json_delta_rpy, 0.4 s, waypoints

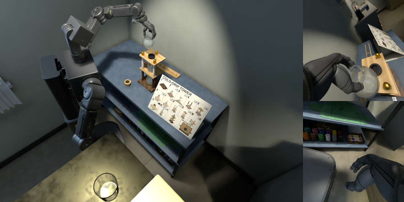R 53 -295 476, -18 36 -91, 91 -28 -30, 34, tips 12 16 105, 20 63 105, 6 62 105, -8 34 55, -18 33 50. L 571 151 1215, 0 -1 -100, -73 68 0, 42, tips 14 -10 104, 20 -64 105, 5 -64 105, -9 -36 47, -18 -35 43. Base. Camera 47 -923 1952, 30 55 -78, 90 -43 4

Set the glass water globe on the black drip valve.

{"right": {"position": {"x": -0.2, "y": 0.4, "z": 0.2}, "rotation": {"roll": 0.2, "pitch": 0.3, "yaw": -0.2}, "thumb": {"thumb_x": 0.1, "thumb_y": 0.0, "thumb_z": 0.0}, "index": {"index_x": 0.0, "index_y": -0.7, "index_z": -0.1}, "ring": {"ring_x": 0.0, "ring_y": -0.2, "ring_z": 0.3}, "little": {"little_x": 0.2, "little_y": 0.0, "little_z": -0.3}}, "left": {"position": {"x": -1.0, "y": -30.8, "z": -4.0}, "rotation": {"roll": -0.4, "pitch": -0.4, "yaw": -0.1}, "grip": 0.34, "thumb": {"thumb_x": 2.4, "thumb_y": -38.5, "thumb_z": -11.2}, "index": {"index_x": -2.3, "index_y": 19.5, "index_z": -5.0}, "middle": {"middle_x": -1.0, "middle_y": 19.3, "middle_z": -6.8}, "ring": {"ring_x": -0.1, "ring_y": -0.2, "ring_z": -0.1}, "little": {"little_x": 0.6, "little_y": 0.9, "little_z": 0.9}}, "base": {"forward": 0.1, "left": 0.3, "turn_left": 0.0}}
